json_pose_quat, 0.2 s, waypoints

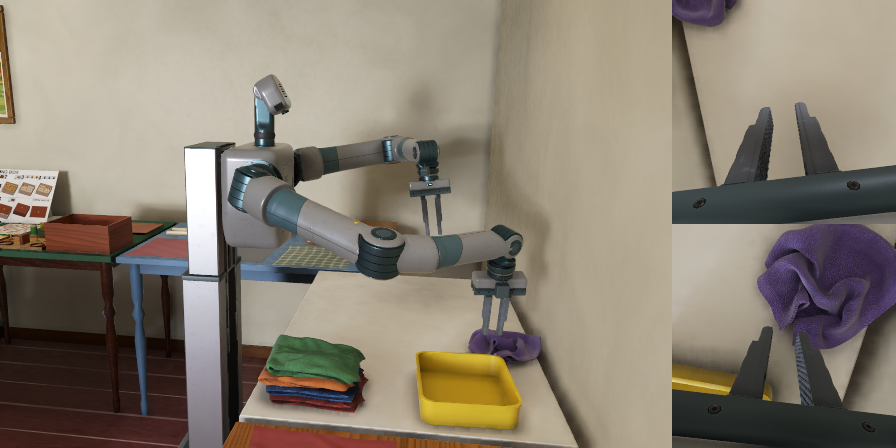R 727 -255 876, 0 20 -98, 100 9 2, 26. L 585 105 1051, 14 -16 -98, -99 0 -14, 26. Base. Camera 455 -1687 1472, -10 97 -22, 99 11 2
{"right": {"position": [0.727, -0.255, 0.876], "rotation": [0.069, -0.670, -0.735, -0.076], "gripper": 0.026}, "left": {"position": [0.585, 0.105, 1.051], "rotation": [0.006, 0.700, -0.706, 0.106], "gripper": 0.026}, "base": [0.000, 0.000, 0.000]}

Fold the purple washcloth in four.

{"right": {"position": [0.727, -0.255, 0.846], "gripper": 0.031}, "left": {"position": [0.586, 0.105, 1.050]}, "base": [0.000, 0.001, 0.000]}
